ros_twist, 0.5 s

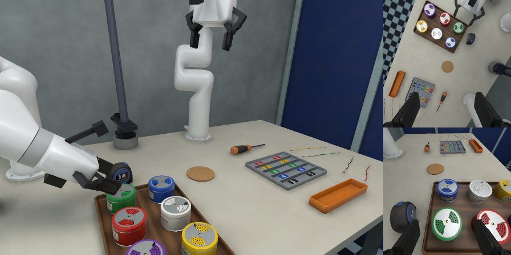R 383 -169 96, 8 80 -60, 99 -10 0, 89. L 379 111 406, 1 -14 -99, -93 -37 4, 89. Camera 874 -286 381, -78 55 -31, 57 82 4

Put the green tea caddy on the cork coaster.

right_twist: {linear: {x: 0.001, y: 0.020, z: -0.043}, angular: {x: 0.00, y: 0.00, z: 0.00}}
right_gripper: {position: 0.081}
left_twist: {linear: {x: 0.000, y: 0.000, z: 0.000}, angular: {x: 0.00, y: 0.00, z: 0.00}}
left_gripper: {position: 0.089}
